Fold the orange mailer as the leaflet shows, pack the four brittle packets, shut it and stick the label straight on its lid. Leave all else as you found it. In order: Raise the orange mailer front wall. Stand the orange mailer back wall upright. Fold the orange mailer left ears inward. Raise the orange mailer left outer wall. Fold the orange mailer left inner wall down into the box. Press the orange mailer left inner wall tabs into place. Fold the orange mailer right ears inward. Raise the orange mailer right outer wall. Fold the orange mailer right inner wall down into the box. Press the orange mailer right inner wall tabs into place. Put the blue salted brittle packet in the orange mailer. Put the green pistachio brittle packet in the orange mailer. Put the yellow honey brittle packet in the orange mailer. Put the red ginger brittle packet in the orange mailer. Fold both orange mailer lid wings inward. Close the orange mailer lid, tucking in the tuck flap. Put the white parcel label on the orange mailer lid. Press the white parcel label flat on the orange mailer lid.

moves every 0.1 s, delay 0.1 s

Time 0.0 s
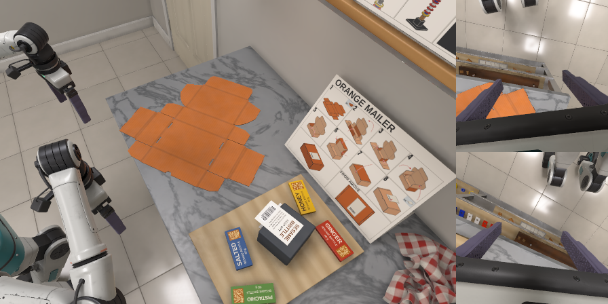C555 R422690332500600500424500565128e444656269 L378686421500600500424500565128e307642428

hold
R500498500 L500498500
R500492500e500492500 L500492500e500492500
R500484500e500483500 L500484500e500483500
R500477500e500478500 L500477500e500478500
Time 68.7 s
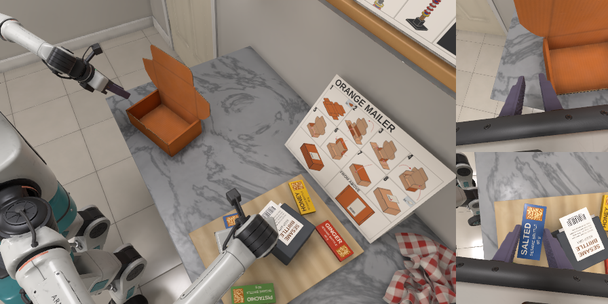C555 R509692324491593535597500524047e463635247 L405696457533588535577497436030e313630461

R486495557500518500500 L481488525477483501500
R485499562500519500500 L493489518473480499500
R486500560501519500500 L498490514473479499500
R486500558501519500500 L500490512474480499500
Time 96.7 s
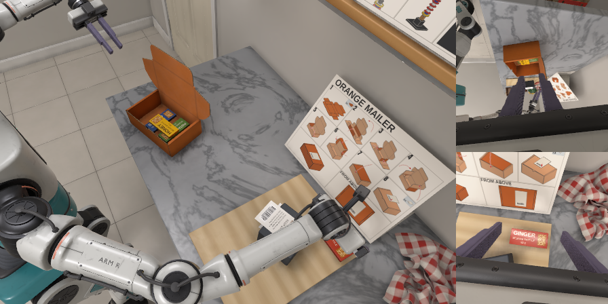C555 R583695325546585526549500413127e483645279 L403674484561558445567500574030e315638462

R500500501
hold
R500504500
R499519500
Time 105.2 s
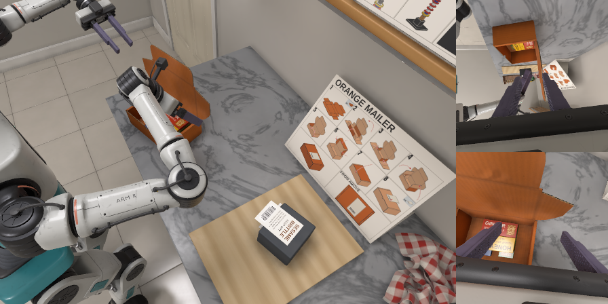C555 R473685416534585541577500436127e484646324 L415667478566546440567501574045e321640462

R517483479498473500500 L514493493497500496500
R510486488498467500500 L511494495498500497500
R507488491498466500500 L508495497498500498500
R505489492498466500500 L510494496498500497500
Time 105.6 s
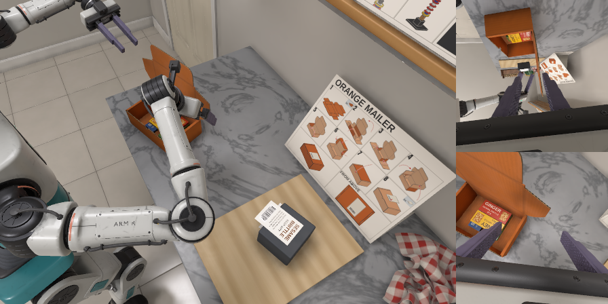C555 R478679409516586549596499471127e487645309 L419665476567542439567501574045e323640462

R504490492498467500500 L513493494497500497500
R504490492498466500500 L514493494497500497500
R504489491498465500500 L514493494497500497500
R505489491498466499500 L514492494496500497500
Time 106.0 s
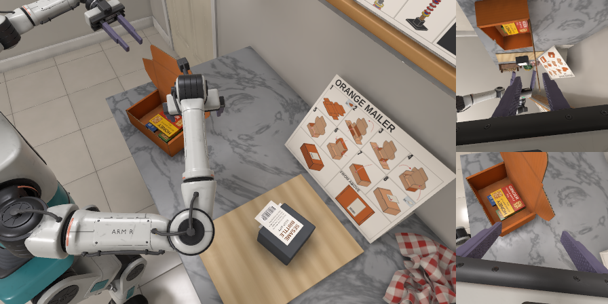C555 R480674405486587547596500529127e487644304 L426661473569535437568501574045e327641462

R506490493498467499500 L514492494496499496500
R513489501496468498500 L514492493497499496500
R519489510495471496500 L512492494497500497500
R522493521494482495500 L510495496498500498500
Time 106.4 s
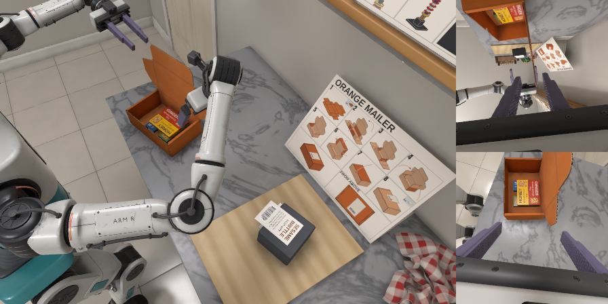C555 R485669406469590531571500570127e485639319 L431657471571528435567501574045e330643461

R524497529493494494500 L506497497499500498500
R521498528494499493500 L504497498
R512499516 L502498499499500499500
R506500504499501497500
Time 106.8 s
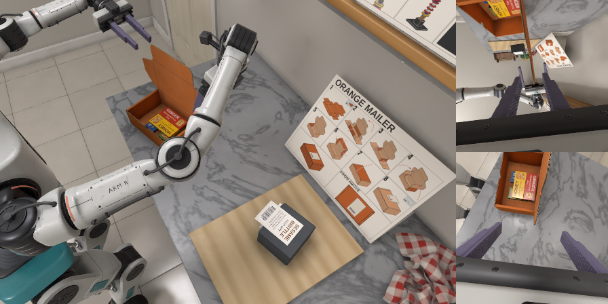C555 R493668416472593522566502575127e478630338 L434656470572526435567501574045e332643461

hold
hold
R498513503500501499460 L508504494500500500495
R496525504500501499460 L516506486
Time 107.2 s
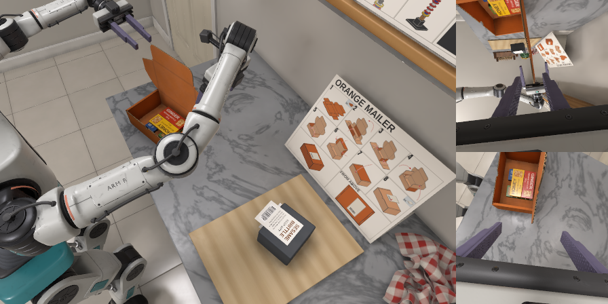C555 R493669416474594522567501574127e479631338 L435657469572525435567501574045e332643461

R495530505500500500460 L520507482
R493528506 L519506483
R492527507 L518507483
R493525506500501500460 L517506484
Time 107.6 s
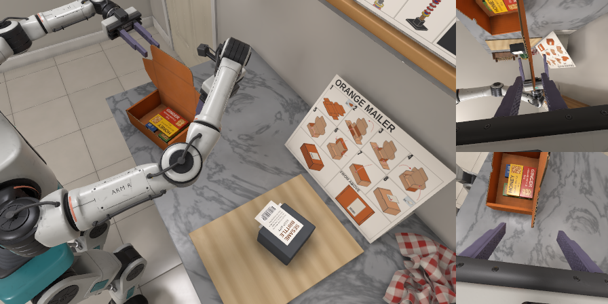C555 R490682419474594522567501574089e480638337 L443660461571525435567501574040e335645460

R496515504500500500460 L511504491
R499505501500500500460
R499500500500500500460
R499500500500500500474
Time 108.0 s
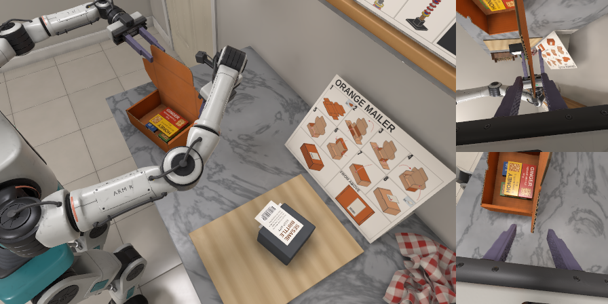C555 R489686419474594522567501574047e479640337 L446661459572525435567501574040e336646460

hold
hold
R500500500500500500460 L500500500500500500460
hold
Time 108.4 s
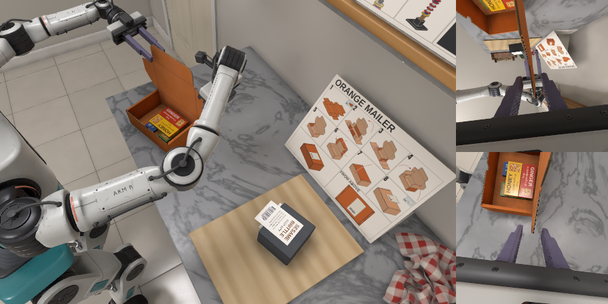C555 R489686419474594522567501574029e479640337 L446661459572525435567501574040e336646460

hold
hold
hold
hold
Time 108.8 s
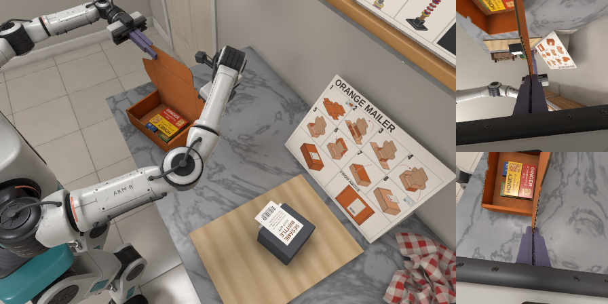C555 R489686419474594522567501574002e479640337 L446661459572525435567501574002e336646460

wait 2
L498500498506500495500
L497500496512500490500
L496501495515501487500
L496501495517501485500
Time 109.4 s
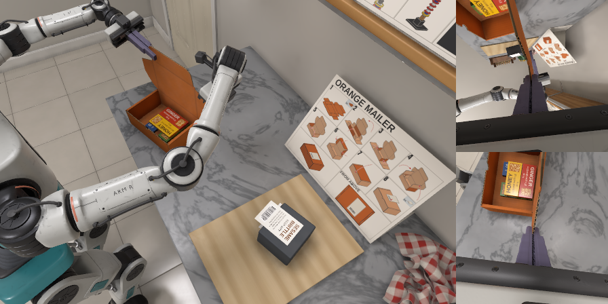C555 R489686419474594522567501574002e480640336 L445661457575525439566482573002e330648461

L495502495519500483500e477505502
L495503494521500481500e477507501
L495505494523501479500e478514498
L495506495524501479500e482518497
